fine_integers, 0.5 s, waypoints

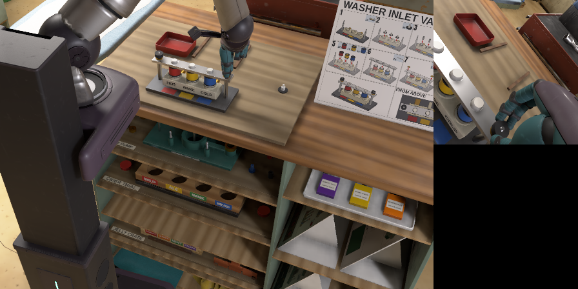R 482 -205 1001, 1 -1 -100, 96 29 1, 15, tips 18 30 124, 24 61 125, 5 59 124, -10 43 55, -22 42 51. Base. Camera -699 -502 1856, 71 19 -68, 29 -96 3
48207,-20491,100143,18670,25090,-2,1479,1752,3040,12432,2372,6102,12504,545,5935,12440,-998,4311,5547,-2174,4188,5059,0,0,0

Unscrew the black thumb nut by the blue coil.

48171,-20479,100067,1930,31340,-36,28,2092,5875,11320,2121,4754,12005,536,4736,11855,-1012,4341,5531,-2124,4139,5138,14,-1,-3
